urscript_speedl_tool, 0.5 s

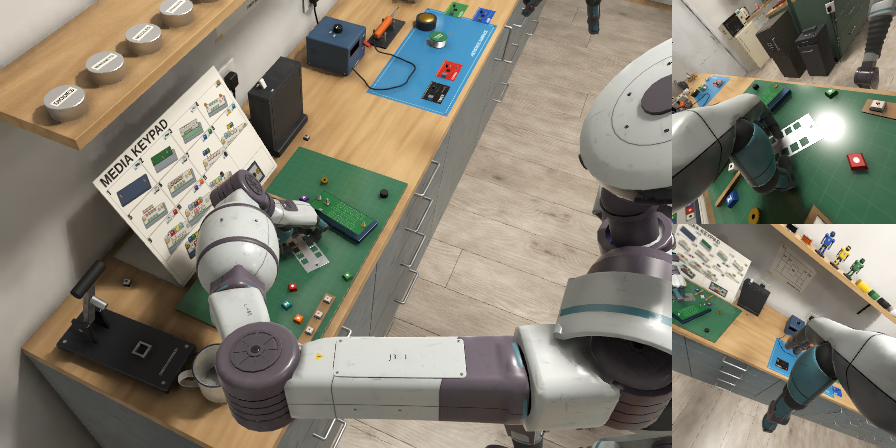R 487 692 1161, 0 100 0, -86 0 51, 119, tips 21 -14 152, 30 130 154, 6 130 155. L -76 1089 841, 0 100 0, -84 0 -54, 19, tips 24 -31 133, 25 -85 134, 9 -55 79. Camera 1097, 1 77 64, 100 -1 0

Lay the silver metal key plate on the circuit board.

speedl(in_tool([0.001, 0.001, 0.000, 0.00, 0.00, 0.00]), a=5) # right
rq_move(0) # right
set_thumb([0.000, 0.000, 0.000]) # right
set_index([0.000, 0.000, 0.000]) # right
set_middle([0.000, 0.000, 0.000]) # right
speedl(in_tool([-0.001, -0.006, -0.086, 0.00, 0.00, 0.00]), a=5) # left
rq_move(246) # left
set_thumb([0.001, -0.003, -0.001]) # left
set_index([0.002, 0.004, -0.001]) # left
set_middle([0.000, 0.000, 0.000]) # left
